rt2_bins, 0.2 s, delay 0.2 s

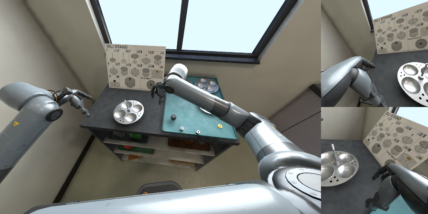R 578 -27 85, -20 18 -96, 90 41 -11, 37, tips 16 10 124, 27 83 125, 6 44 75, -13 40 67. L 498 317 149, 9 -30 -95, -95 -31 1, 70, tips 17 13 122, 29 -104 124, 6 -43 75, -13 -40 66. Base. Head -5 50. Camera 127 -7 546, 64 -6 -77, -9 -100 0

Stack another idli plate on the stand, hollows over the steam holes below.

0 128 91 125 122 125 100 157 128 128 128 128 128 128 128 128 128 128 128 128 128 128 128 128 128 128 69 128 128 128 128 128 128 128 128 128 128 128 128 128 128 128 128 128
